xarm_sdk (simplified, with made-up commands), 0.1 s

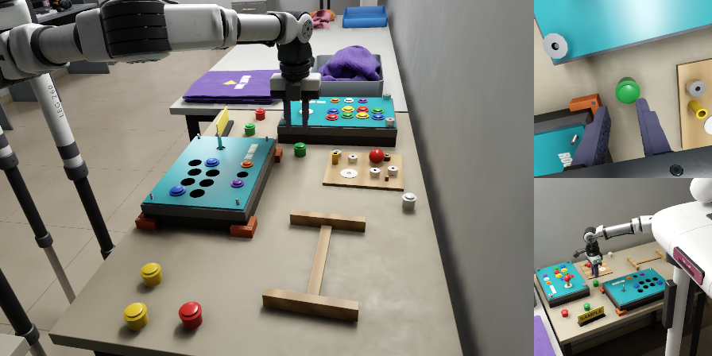R 739 287 82, 0 -1 -100, 99 15 0, 28. Base. Camera 1004 -554 480, -33 78 -52, 93 35 -7
arm.set_servo_cartesian([738.9, 287.2, 82.0, -179.9, 0.8, 98.4])
arm.set_gripper_position(220)
base.move(0.0, 0.0, 0.0)

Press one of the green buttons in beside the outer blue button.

arm.set_servo_cartesian([741.4, 289.3, 74.3, -180.2, 0.7, 98.4])
